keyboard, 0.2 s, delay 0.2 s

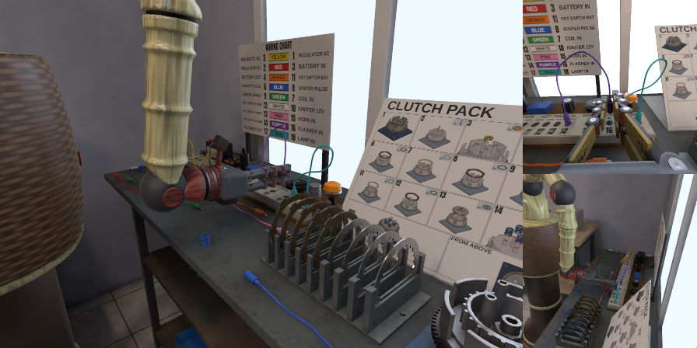R 37 230 701, 78 11 62, 62 -1 -78, 11. Camera 330, -1 31 95, 100 3 0

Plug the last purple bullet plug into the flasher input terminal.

> a1 x11
